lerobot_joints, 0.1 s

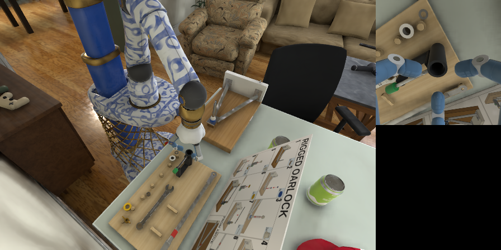R joints 38 19 11 107 -4 55 -51, 431 -204 848, -1 1 -100, 90 44 0, 44, tips 0 -30 132, 26 15 132, -26 15 132. Torso joints 394. Base. Camera 606 -550 1407, -32 59 -74, 87 49 2
{"j1.pos": 37.8, "j2.pos": 19.0, "j3.pos": 10.7, "j4.pos": 107.4, "j5.pos": -4.1, "j6.pos": 54.6, "j7.pos": -51.1, "grip.pos": 31, "thumb_x.pos": 0.0, "thumb_y.pos": -30.1, "thumb_z.pos": 132.4, "index_x.pos": 26.2, "index_y.pos": 14.7, "index_z.pos": 132.4, "middle_x.pos": -26.3, "middle_y.pos": 14.5, "middle_z.pos": 132.2, "t1.pos": 394.1, "forward.pos": 0.0, "left.pos": 0.0, "turn_left.pos": 0.0}

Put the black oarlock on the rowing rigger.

{"j1.pos": 37.9, "j2.pos": 19.1, "j3.pos": 10.7, "j4.pos": 107.7, "j5.pos": -4.0, "j6.pos": 54.0, "j7.pos": -51.2, "grip.pos": 31, "thumb_x.pos": 0.0, "thumb_y.pos": -30.1, "thumb_z.pos": 132.4, "index_x.pos": 26.3, "index_y.pos": 14.7, "index_z.pos": 132.3, "middle_x.pos": -26.4, "middle_y.pos": 14.5, "middle_z.pos": 132.2, "t1.pos": 394.2, "forward.pos": 0.0, "left.pos": 0.0, "turn_left.pos": 0.0}
